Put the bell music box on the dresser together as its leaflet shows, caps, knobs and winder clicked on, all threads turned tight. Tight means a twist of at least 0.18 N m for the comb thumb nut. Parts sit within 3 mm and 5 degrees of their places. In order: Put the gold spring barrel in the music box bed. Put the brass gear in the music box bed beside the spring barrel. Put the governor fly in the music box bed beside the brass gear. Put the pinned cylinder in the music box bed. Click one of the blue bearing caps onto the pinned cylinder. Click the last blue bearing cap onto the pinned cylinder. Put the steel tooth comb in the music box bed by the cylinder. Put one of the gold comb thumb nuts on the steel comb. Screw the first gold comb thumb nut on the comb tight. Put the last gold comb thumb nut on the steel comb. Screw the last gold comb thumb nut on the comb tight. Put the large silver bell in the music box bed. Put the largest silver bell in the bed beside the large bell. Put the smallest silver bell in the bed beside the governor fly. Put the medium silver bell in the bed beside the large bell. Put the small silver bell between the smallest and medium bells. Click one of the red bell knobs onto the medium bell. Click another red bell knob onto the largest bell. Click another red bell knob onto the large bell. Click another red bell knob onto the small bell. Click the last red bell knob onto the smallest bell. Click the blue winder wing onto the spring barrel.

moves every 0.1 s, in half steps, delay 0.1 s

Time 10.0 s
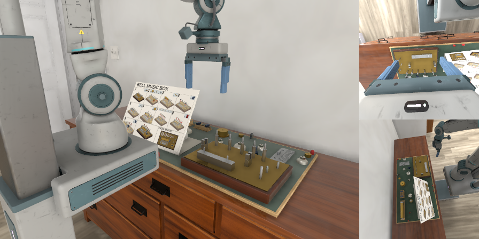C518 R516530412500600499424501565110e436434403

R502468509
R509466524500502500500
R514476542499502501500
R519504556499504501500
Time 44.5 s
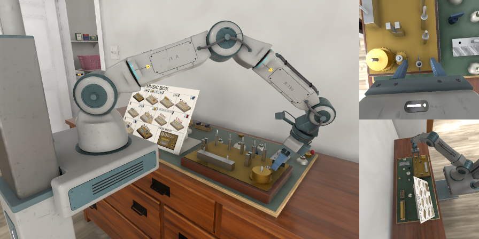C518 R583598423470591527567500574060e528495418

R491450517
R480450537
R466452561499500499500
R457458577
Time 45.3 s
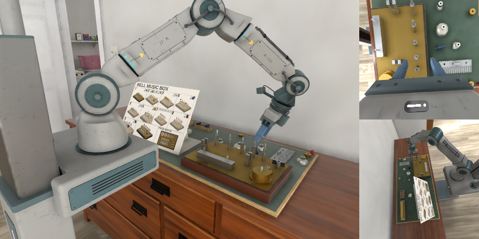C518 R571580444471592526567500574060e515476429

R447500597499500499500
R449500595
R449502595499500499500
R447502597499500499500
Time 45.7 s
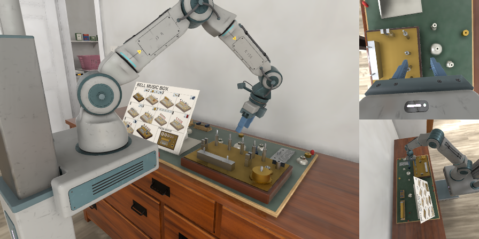C518 R560580465472593525567500574060e507471439

R447504597499500499500
R447506597499500499500
R449506595499500499500
R447506597499500499500
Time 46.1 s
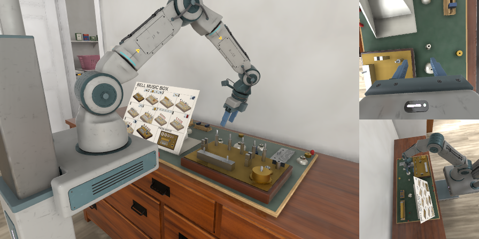C518 R549581486474593524567500574060e500469449

R447506597499500499500
R448506598499500499500
R450504597499500499500
R447506597499500499500
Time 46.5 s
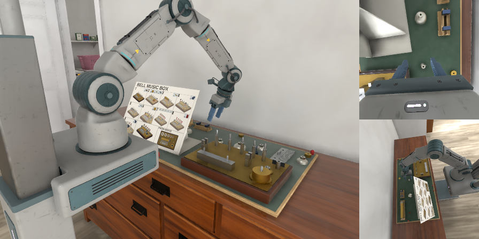C518 R537582507475594523567500574060e494470459

R447506597499500499500
R449506595
R449506595499500499500
R449504595
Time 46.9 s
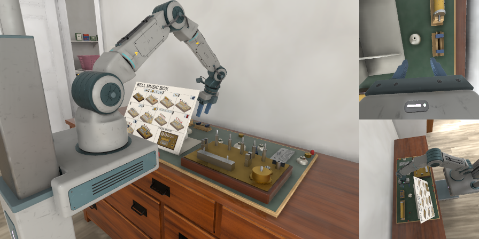C518 R526584529476595521567501574060e487475470

R446506595500500497500
R447506597500500497500
R447504597499500499500
R447506597499500499500
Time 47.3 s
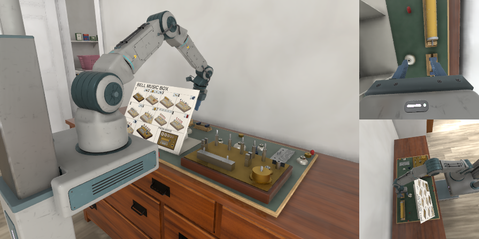C518 R515585549477595520567500574060e480482480

R449506595500500497500
R449506592500500497500
R450506591499502499500
R458514579499500499500
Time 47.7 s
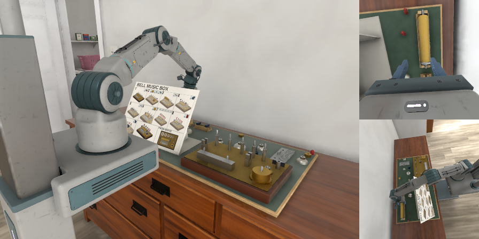C518 R504586570479596519567500574060e473494490

R469526555
R483530532
R494524514
R498516504
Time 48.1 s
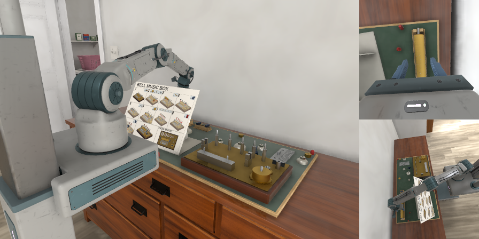C518 R497591583479596518567500574060e471510496

hold
hold
hold
hold
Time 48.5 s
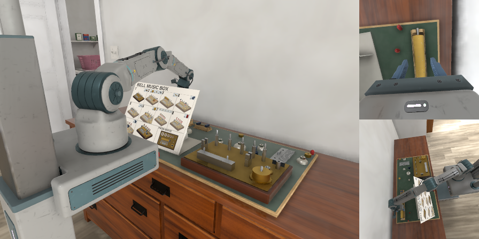C518 R496593583479596519567500574060e471512497

R504516502500500500504
R504532502500498500500
R504548502
R501550501500498500500
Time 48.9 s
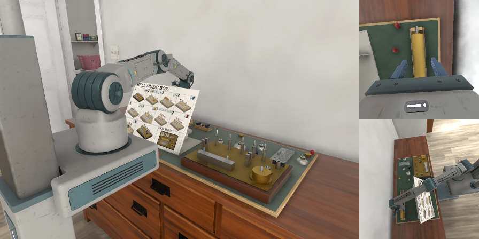C518 R497598584479596518566500575064e472515497

R500544500
R501530501
R500516500
hold
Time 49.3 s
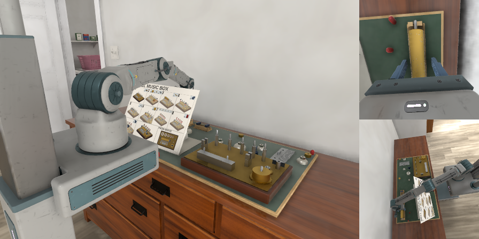C518 R497606584479596518566500575064e473523497

hold
hold
R497498497
R495496494
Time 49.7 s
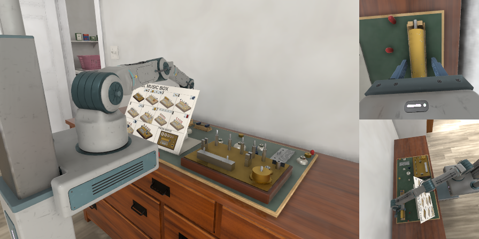C518 R497606584479596518566500575064e473523497

R495496494
hold
hold
hold
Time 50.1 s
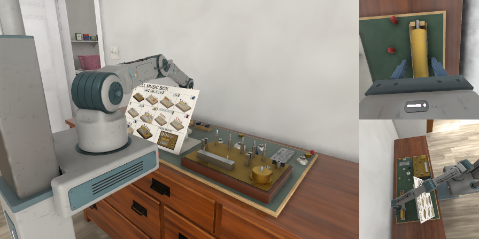C518 R496606583479596518566500575064e472520497

R500500500500500500460
R500500500500500500460
R500500500500500500460
R501500499500500500490
R500490500500500500490
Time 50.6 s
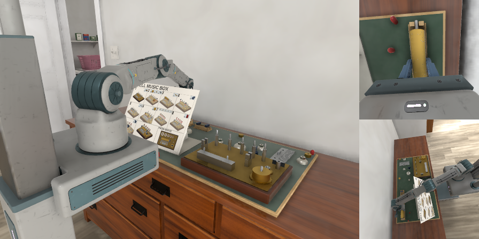C518 R496606583479596518566500575037e472520498

R500474500500500500490
R501450499
R504434496
R516434488
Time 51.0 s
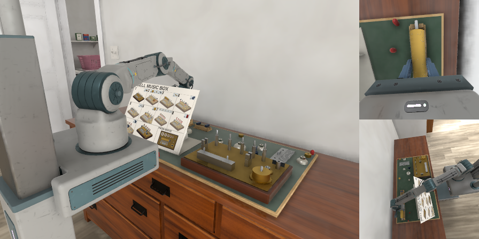C518 R497601583479596518566500575037e472516497

R535450473
R557468456
R574480441
R581486432
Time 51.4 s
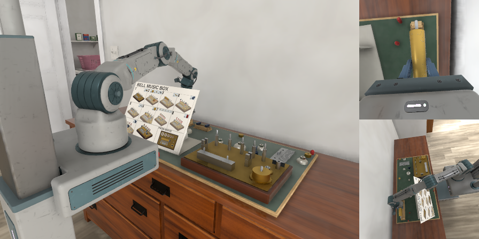C518 R503590578479596518566500575037e474506494

R582486426e533460470
R577486422
R573486420
R571486414
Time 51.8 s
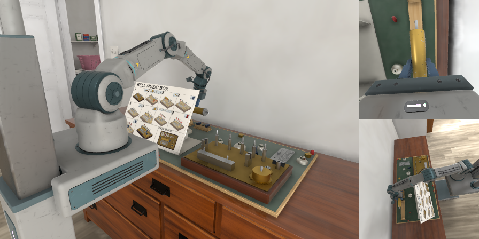C518 R521588562479596519566500575037e482497487

R568486411
R561484410499502499500
R556486406
R550486403
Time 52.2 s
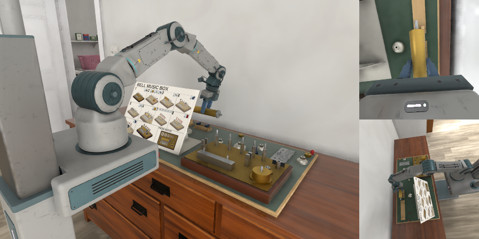C518 R535585543479596518567500575037e489489479

R545486400500500500500
R538486396
R531486394
R525486394500502500500
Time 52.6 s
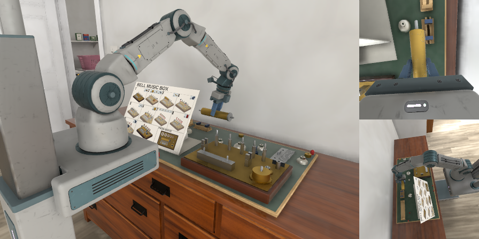C518 R545582522479596519567500575037e494480468

R519486393
R512486392
R507486391
R500486390
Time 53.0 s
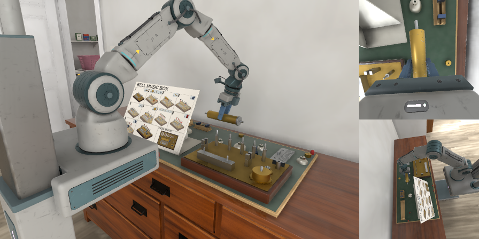C518 R549580498480596519567499574037e496471457

R495486391
R488488392
R484492393
R480496394
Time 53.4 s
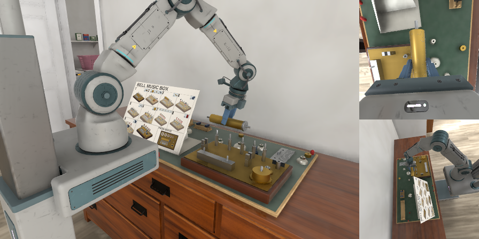C518 R548577475480596519567500574037e496462445

R474500394500502500500
R475508404
R477518421
R486532448
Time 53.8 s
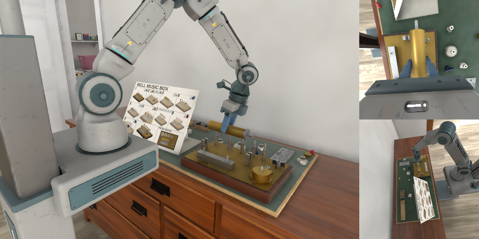C518 R542578452480596520568499574037e494456435

R491546476
R498546491
R500532497
R500516500
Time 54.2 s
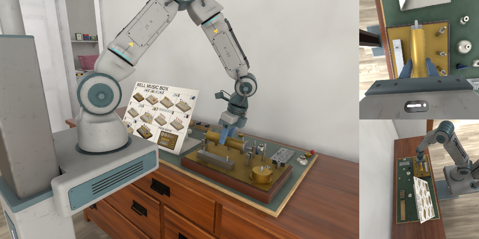C518 R540587445480596519568500574037e499459433

hold
hold
hold
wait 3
R500500503503498503500
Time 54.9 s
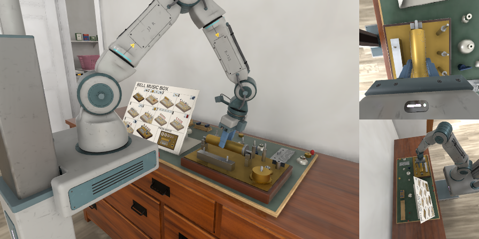C518 R540589445480596519568500574037e500461433

R500502503503496503500
R501506501501498501500
R500508500
R500510500
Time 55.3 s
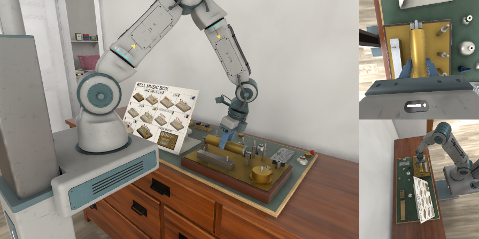C518 R540590446478595520566500575037e502462433

R501510499
R501510499
R500510500
R500508500
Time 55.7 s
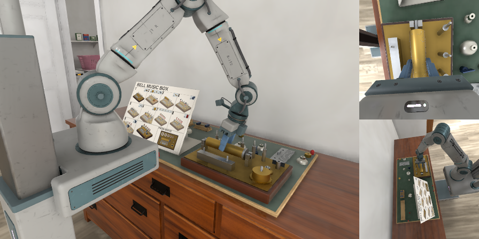C518 R540593446478595520566500575037e503463433

R500508500
R500510500
R500508500
hold
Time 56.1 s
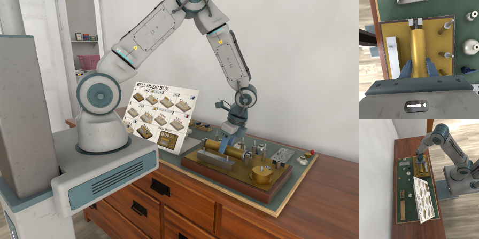C518 R540595445478596520567499575037e504465433

hold
R500498500500500500500
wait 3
R500500500500500500513
hold
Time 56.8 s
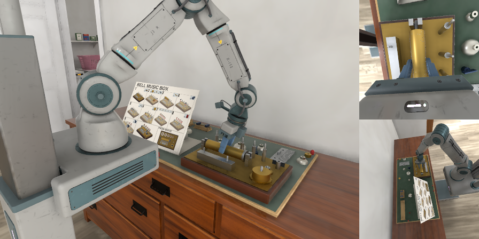C518 R540595445478596520567499575037e504465433

hold
hold
R500494500
R500480500501500501500
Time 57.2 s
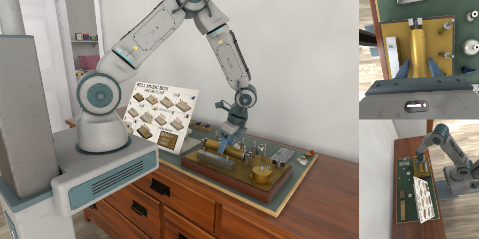C518 R540595446478596520567500575050e504465433

R499462501
R497442500
R498438507
R502452523
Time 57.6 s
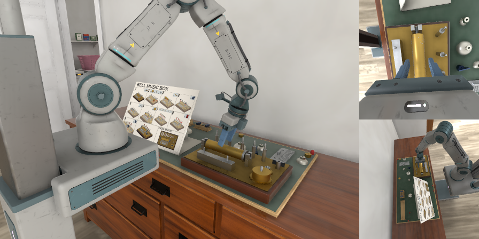C518 R540585446478595520567499574050e500460432

R505474547499500499500
R506490575497500497500
R505498598497500497500
R505500606497500497500
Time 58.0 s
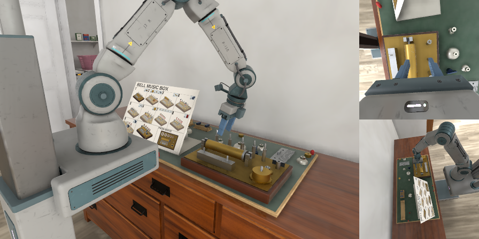C518 R541580458479596519567499575050e495458436

R500500608497500497500
R498500607497500497500
R496504609497502497500
R492512607497502497500
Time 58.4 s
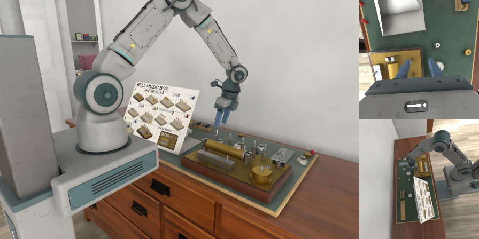C518 R542580481482597517567500574050e493461448

R489516607497500497500
R488518606499500496500
R484518604499500496500
R481518604497500497500
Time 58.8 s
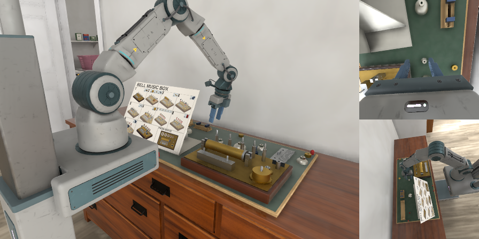C518 R539584505484598515567500574050e490468461

R478518604497502497500
R475520604497502497500
R472518601497500494500
R470518600
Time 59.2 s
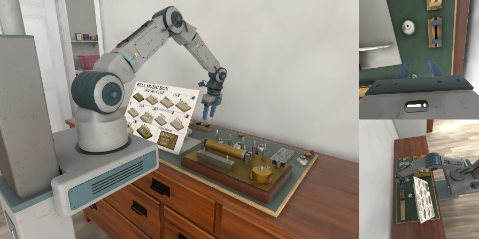C518 R534588527486598512568500573050e487478473

R467518600497500497500
R466518596497500497500
R467522586499500496500
R476530563
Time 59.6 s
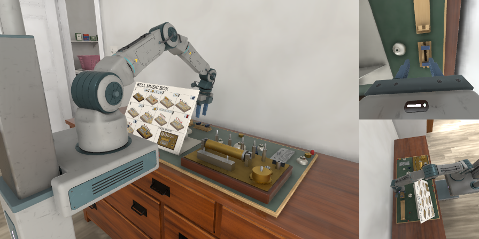C518 R527592548489599510568500574050e481490484

R484532539
R494526517500500500500
R498516504
R500508500
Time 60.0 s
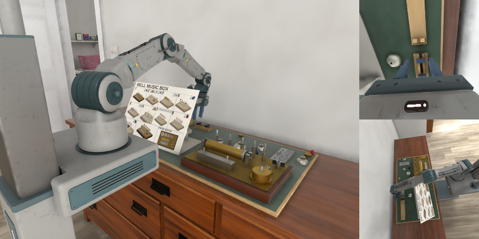C518 R524598556490599509568500573050e480500489

hold
hold
R507514499
R513528499
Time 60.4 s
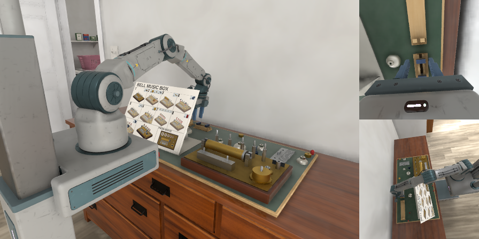C518 R525599556490599510568500574050e480500490

R511534501
R506528500
R500516500
hold
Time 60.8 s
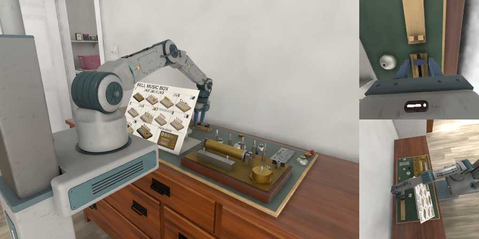C518 R526606556490599509568500573050e482506490

R500500500
hold
R500500500500500500460
R500500500500500500460
R500500500500500500460
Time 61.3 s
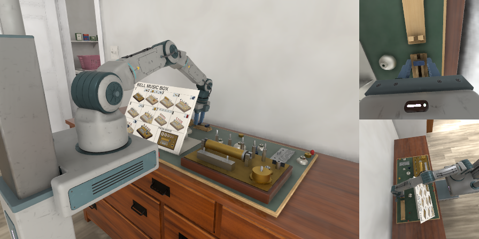C518 R526606556490599510568500573029e482506490

hold
R500496500
R500480500
R503464497
R509454483
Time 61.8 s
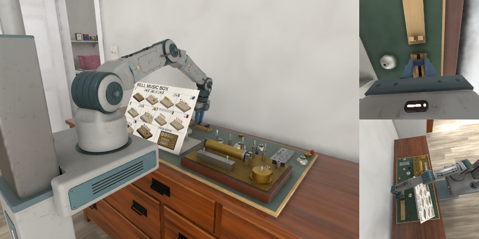C518 R526603556490599510568500573029e482505490

R519454467
R533458441
R542466419
R543468404
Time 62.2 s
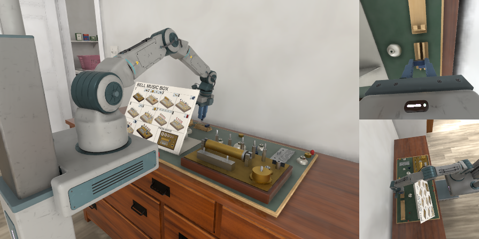C518 R531594546490599510568500574029e483495486

R539468400
R532468395
R525468394
R515468392
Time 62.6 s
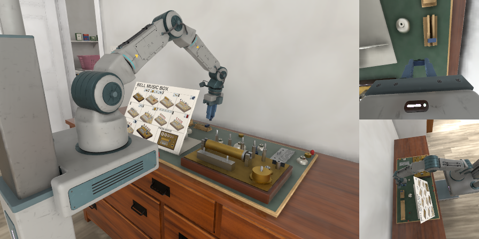C518 R539587524490599510568500574029e487481476

R507470391
R498470391
R490470390
R480472394
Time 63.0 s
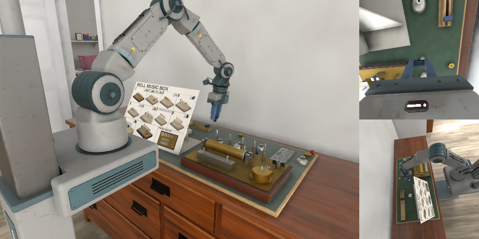C518 R540580501490599510568500574029e487468463

R471476397
R463488396
R455500397
R452508406
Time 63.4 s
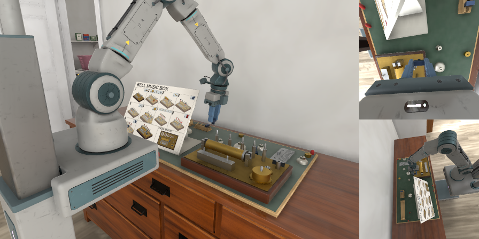C518 R533576478490599510568500574029e482456451

R452514417
R461528439
R475538463
R488536484
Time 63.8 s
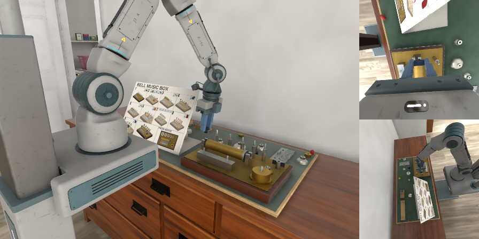C518 R523581462490599510567500574029e480450442

R497524497
R500512500
hold
R500500500
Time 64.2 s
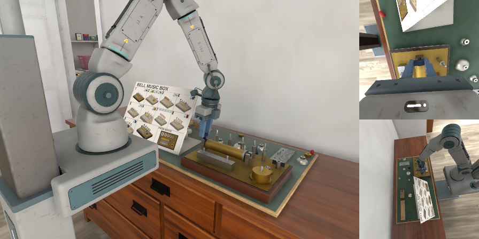C518 R523586461489599510567500574029e484452443

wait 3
R503502500
R503504500
R503508500
R500512500
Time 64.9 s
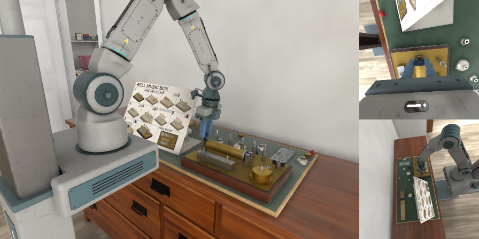C518 R523586461489599510567500574029e484453443

R500512500
R500512500
R501510499500502500500
R500500500500500500500
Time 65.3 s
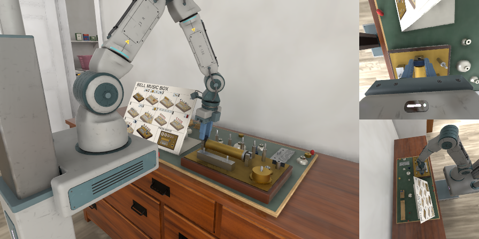C518 R523588462489599510567500574029e486454444

hold
hold
hold
hold
hold
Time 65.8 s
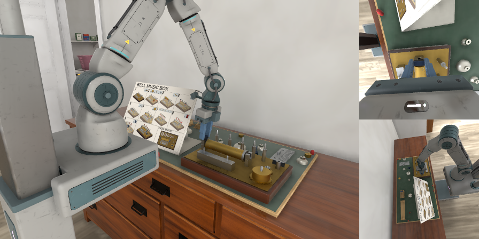C518 R523588462489599510567500574029e486454444

R500518500500502500500
R500532500
R500534500
R500528500
R500512500
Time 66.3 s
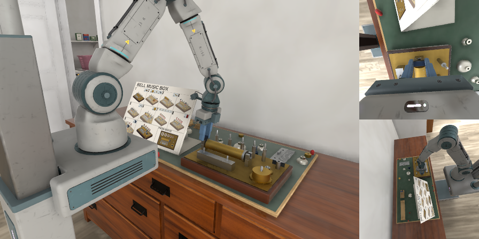C518 R523589462489599510568500573029e487455444

R501500499
R501498499
hold
hold
